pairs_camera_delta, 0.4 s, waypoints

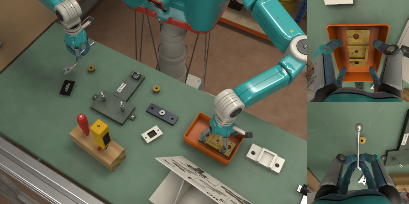R -282 -188 1332, 1 55 84, 11 83 -54, 6, tips 0 -10 122, 10 0 122, 0 10 122, -9 0 122. L 227 121 1197, 2 54 84, 19 82 -54, 91, tips 0 52 123, 52 0 123, 0 -53 123, -53 0 123. Base. Camera 1130, -2 -54 -84

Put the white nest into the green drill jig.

R: position x=-1 y=+0 z=+1 rotation rx=+0.4 ry=+0.1 rz=+0.2 grip=-6 thumb thumb_x=+0 thumb_y=+13 thumb_z=-8 index index_x=-21 index_y=+0 index_z=-14 middle middle_x=-1 middle_y=-22 middle_z=-15 ring ring_x=+22 ring_y=+0 ring_z=-16 | L: position x=+40 y=+0 z=-37 rotation rx=+0.0 ry=-0.3 rz=-0.4 grip=+8 thumb thumb_x=+0 thumb_y=+4 thumb_z=+0 index index_x=+4 index_y=+0 index_z=+0 middle middle_x=+0 middle_y=-4 middle_z=+0 ring ring_x=-4 ring_y=+0 ring_z=+0 | base forward=+0 left=+0 turn_left=+0.0
